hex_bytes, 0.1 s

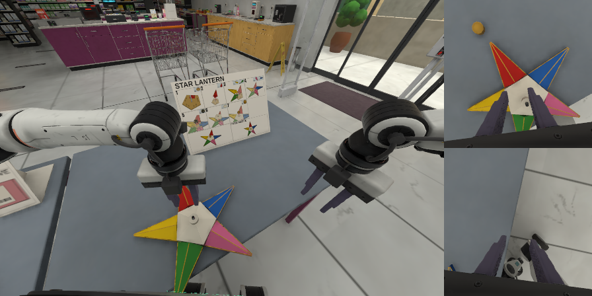R 263 398 188, 0 100 0, 54 0 -84, 50. L -100 400 184, 0 100 0, 100 0 7, 42. Base. Camera 495, 0 72 70, 100 0 0

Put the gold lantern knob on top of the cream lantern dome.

8008008008008008009BE92B7B380A7FD7FB5EA9D7800800800
